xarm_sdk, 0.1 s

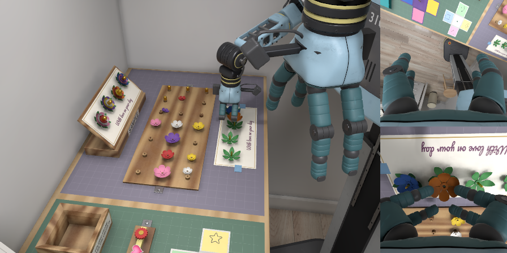R 241 -344 26, 0 1 -100, 36 93 0, 29, tips 19 -22 109, 19 23 110, -19 16 107, -19 -16 107. L 330 220 440, 0 0 -100, 0 -100 0, 112, tips 19 66 131, 19 -66 131, -19 -66 131, -19 66 131. Base. Camera 534 523 715, -15 -77 -62, -98 20 -2
right.set_servo_cartesian([240.9, -344.1, 26.2, 179.8, -0.4, 158.9])
right.set_gripper_position(219)
right.move_thumb(18.6, -21.7, 109.2)
right.move_index(18.6, 23.3, 109.8)
right.move_middle(-18.6, 16.3, 106.8)
right.move_ring(-18.6, -16.3, 106.9)
left.set_servo_cartesian([329.9, 219.7, 440.3, -179.9, 0.1, 0.0])
left.set_gripper_position(850)
left.move_thumb(18.6, 66.1, 131.0)
left.move_index(18.6, -66.1, 131.0)
left.move_middle(-18.6, -66.1, 131.0)
left.move_ring(-18.6, 66.1, 131.0)
base.move(0.0, 0.0, 0.0)

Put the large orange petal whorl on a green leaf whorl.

right.set_servo_cartesian([240.7, -344.3, 23.9, 180.0, -0.2, 159.1])
right.set_gripper_position(107)
right.move_thumb(18.6, -17.8, 107.5)
right.move_index(18.6, 16.5, 106.7)
right.move_middle(-18.6, 16.1, 106.7)
right.move_ring(-18.6, -16.1, 106.8)
left.set_servo_cartesian([329.8, 219.7, 440.4, -179.9, 0.0, 0.0])
base.move(-0.2, 0.1, 0.0)
